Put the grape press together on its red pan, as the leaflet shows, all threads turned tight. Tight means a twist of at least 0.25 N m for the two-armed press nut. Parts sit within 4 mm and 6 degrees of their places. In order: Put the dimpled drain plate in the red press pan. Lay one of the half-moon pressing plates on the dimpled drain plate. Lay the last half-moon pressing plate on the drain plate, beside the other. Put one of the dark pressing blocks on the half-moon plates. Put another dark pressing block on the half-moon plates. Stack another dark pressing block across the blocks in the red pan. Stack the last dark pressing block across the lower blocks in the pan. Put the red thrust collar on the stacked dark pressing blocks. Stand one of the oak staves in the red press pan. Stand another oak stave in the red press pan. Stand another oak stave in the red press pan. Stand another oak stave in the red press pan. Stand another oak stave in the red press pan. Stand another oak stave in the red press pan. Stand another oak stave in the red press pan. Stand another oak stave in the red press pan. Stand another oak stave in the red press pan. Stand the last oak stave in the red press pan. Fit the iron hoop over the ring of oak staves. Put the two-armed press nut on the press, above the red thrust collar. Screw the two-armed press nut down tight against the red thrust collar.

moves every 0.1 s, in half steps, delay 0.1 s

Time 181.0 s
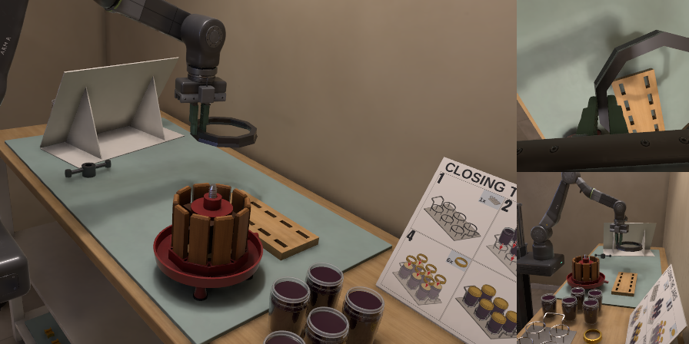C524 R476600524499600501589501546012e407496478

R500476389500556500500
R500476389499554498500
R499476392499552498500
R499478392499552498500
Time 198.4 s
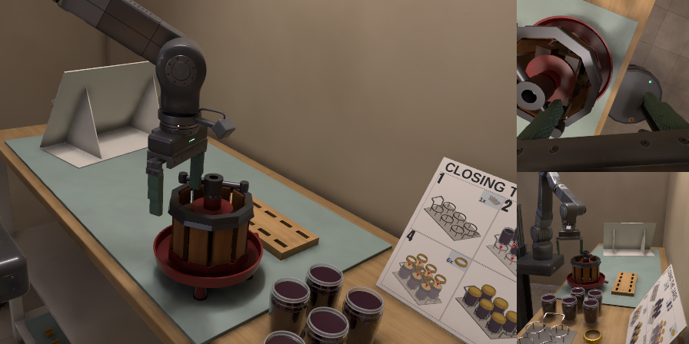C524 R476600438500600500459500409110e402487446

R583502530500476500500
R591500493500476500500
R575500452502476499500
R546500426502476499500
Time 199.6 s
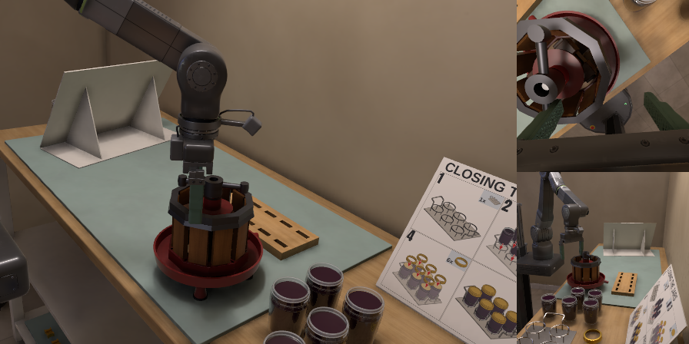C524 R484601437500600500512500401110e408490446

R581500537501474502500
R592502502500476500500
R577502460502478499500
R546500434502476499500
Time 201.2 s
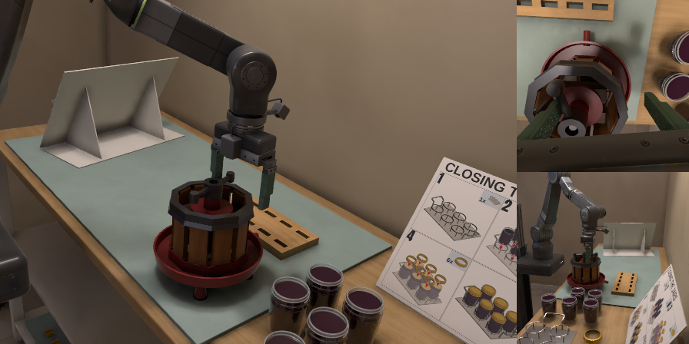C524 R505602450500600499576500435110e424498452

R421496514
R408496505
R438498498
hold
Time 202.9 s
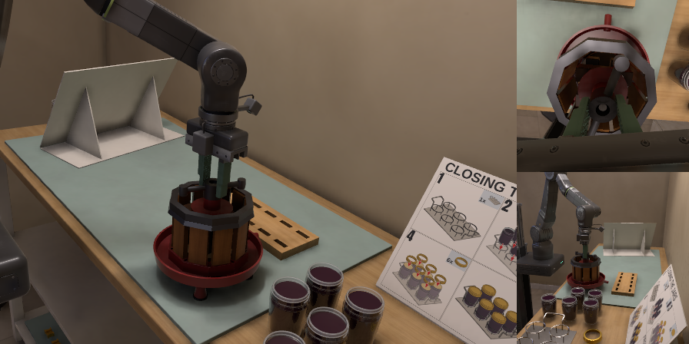C524 R491602452500600500577500437034e414492452

hold
R498498501500524500500
R498498501500566500500
R498498501500594500500
R498498501500604500500
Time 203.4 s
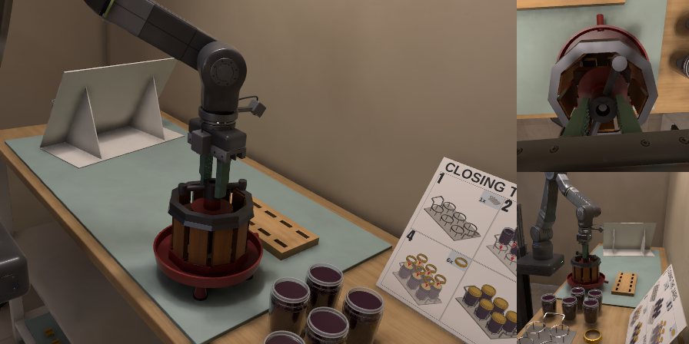C524 R491602452500600500568500427033e414492452

R498498501500604500500
R498498501500604500500
R497498499500606500500
R497498499500606500500
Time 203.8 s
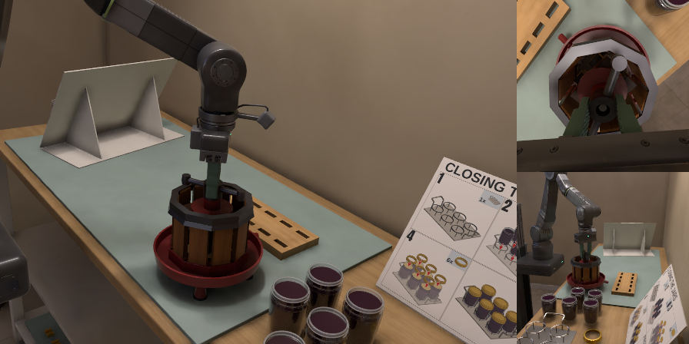C524 R491603452500600500489500401033e414492452

R497498499500582500500
R497498499500544500500
hold
hold
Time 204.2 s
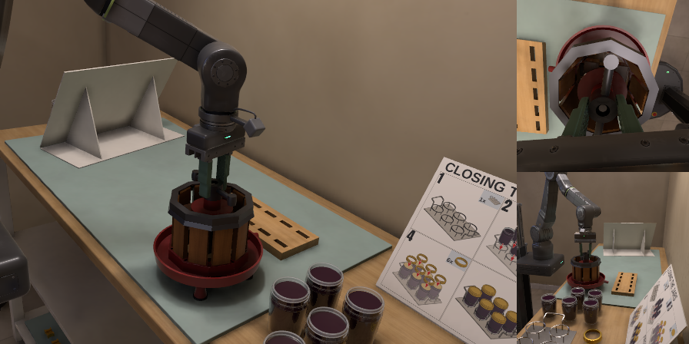C524 R491603452500600500439500421035e414492452

R497498499500504500527
hold
hold
hold
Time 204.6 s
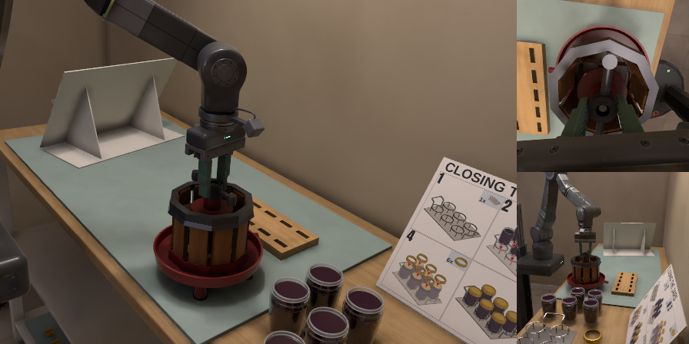C524 R491603452500600500438500422047e414492452

hold
hold
R498496501
R498478501
R496458502
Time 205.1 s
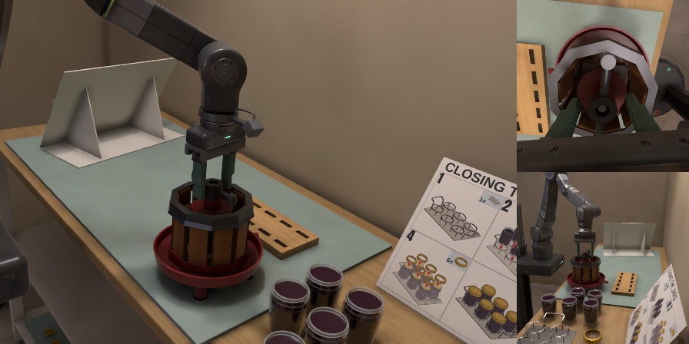C524 R491602452500600500437500423062e414492452

R494440501
R488432498
R472432497
R453438492
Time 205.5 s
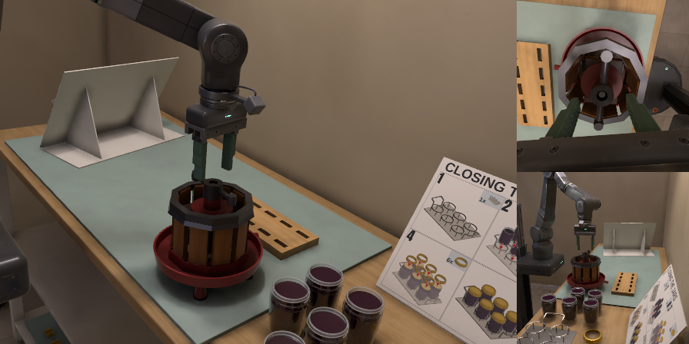C524 R490591452500600500437500423062e408490450

R427448488
R409460485
R398468485
R398472485
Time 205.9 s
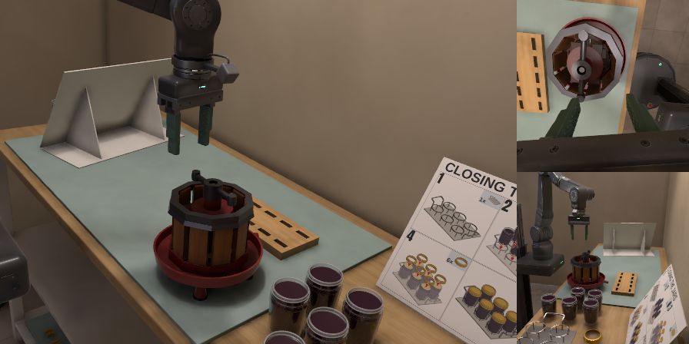C524 R476580450500600500437500423062e391484447

R400472486
R407474486
R428480490
R451488493
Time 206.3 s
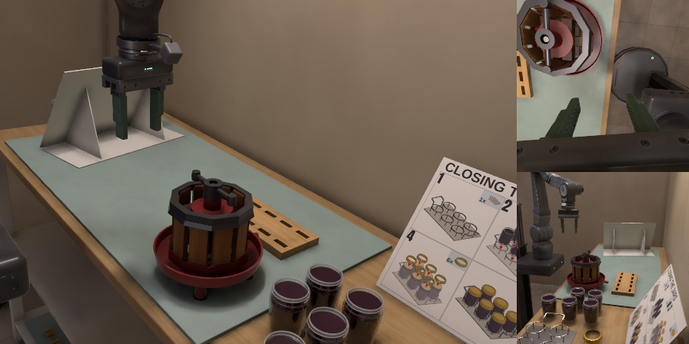C524 R455574447500600500437500423062e369482442

R477494497
hold
hold
hold
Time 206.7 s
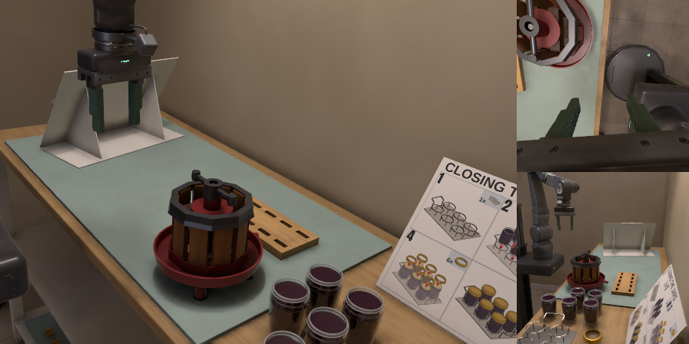C524 R448572446500600500437500423062e362482440

hold
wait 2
R503500501
hold
R500500500
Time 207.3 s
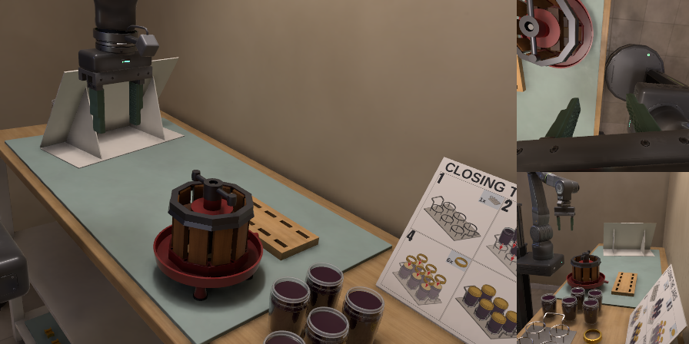C524 R449572446500600500437500423062e362482440

hold
hold
hold
hold
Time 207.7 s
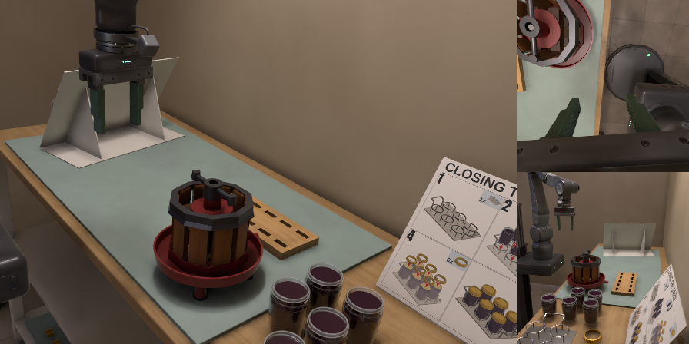C524 R449572446500600500437500423062e362482440

hold
hold
hold
hold
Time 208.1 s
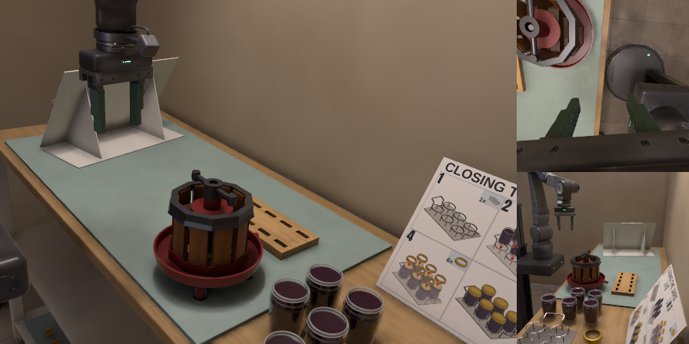C524 R449572446500600500437500423062e362482440

hold
hold
hold
hold
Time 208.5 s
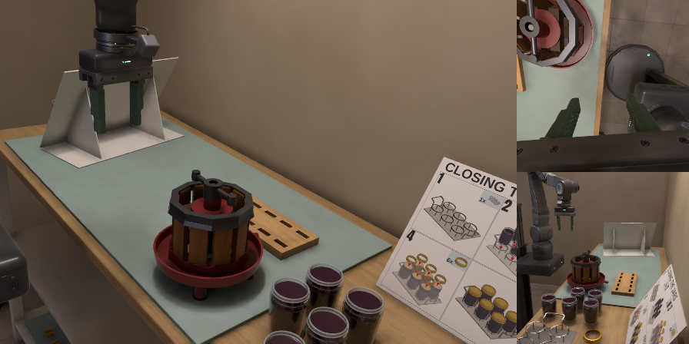C524 R449572446500600500437500423062e362482440

done
